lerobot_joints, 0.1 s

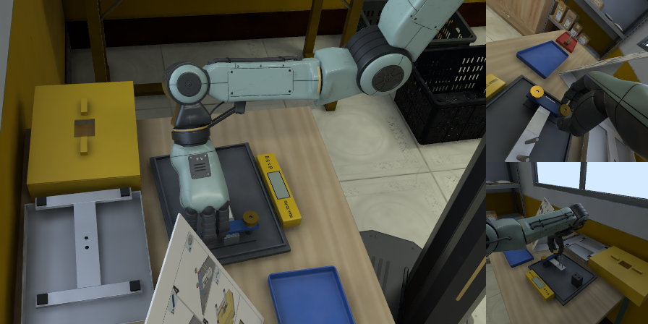R joints -30 17 77 37 -95 -90, 429 341 73, 0 1 -100, -54 84 0, 32, tips 19 31 148, 31 82 150, 8 81 150, -13 48 80. Torso joints 779. Base. Camera 241 959 951, 14 -66 -74, -95 -30 8
{"j1.pos": -29.9, "j2.pos": 16.8, "j3.pos": 77.3, "j4.pos": 37.2, "j5.pos": -94.7, "j6.pos": -90.0, "grip.pos": 28, "thumb_x.pos": 19.3, "thumb_y.pos": 30.7, "thumb_z.pos": 148.3, "index_x.pos": 30.7, "index_y.pos": 81.8, "index_z.pos": 150.3, "middle_x.pos": 7.8, "middle_y.pos": 81.4, "middle_z.pos": 149.9, "ring_x.pos": -13.3, "ring_y.pos": 48.1, "ring_z.pos": 79.8, "t1.pos": 778.9, "forward.pos": 0.0, "left.pos": 0.0, "turn_left.pos": 0.0}

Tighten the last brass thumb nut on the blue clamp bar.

{"j1.pos": -32.1, "j2.pos": 24.5, "j3.pos": 65.6, "j4.pos": 34.7, "j5.pos": -103.9, "j6.pos": -108.5, "grip.pos": 26, "thumb_x.pos": 19.3, "thumb_y.pos": 32.1, "thumb_z.pos": 148.8, "index_x.pos": 30.7, "index_y.pos": 78.3, "index_z.pos": 150.3, "middle_x.pos": 7.8, "middle_y.pos": 78.9, "middle_z.pos": 149.9, "ring_x.pos": -13.3, "ring_y.pos": 48.1, "ring_z.pos": 79.9, "t1.pos": 778.9, "forward.pos": 0.0, "left.pos": 0.0, "turn_left.pos": 0.0}
